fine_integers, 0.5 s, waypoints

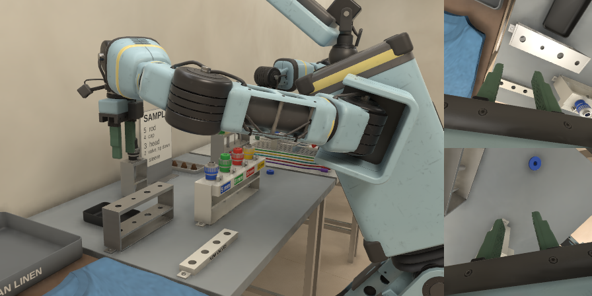R 378 -318 163, 0 1 -100, -82 -57 -1, 42. L 556 307 246, 0 0 -100, 1 -100 0, 44. Base. Camera 42 1107 501, 32 -91 -26, -94 -33 2
37841,-31761,16328,-27737,14540,110,4231,55637,30695,24622,-31395,-143,22,4419,0,0,0

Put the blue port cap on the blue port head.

36943,-39041,8128,-31023,4207,70,4231,55646,30704,24633,-31391,-144,21,4419,-16,-11,0
